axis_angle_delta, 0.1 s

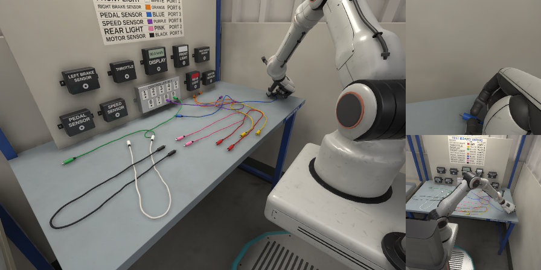R 516 -631 2, 44 -25 -86, -49 -87 0, 0, tips 25 51 155, 26 79 158, 9 65 89, -15 62 79, -32 60 71. Base. Camera 85 503 422, 57 -64 -52, -76 -65 -2

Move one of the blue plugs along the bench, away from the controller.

position: 0.0 0.0 -0.1; gripper: 0.3; thumb: 0.0 -0.3 0.0; index: 0.0 0.3 0.0; middle: 0.0 0.0 0.0; ring: 0.0 0.0 0.0; little: 0.1 0.0 0.1
base: 0.0 0.0 0.0
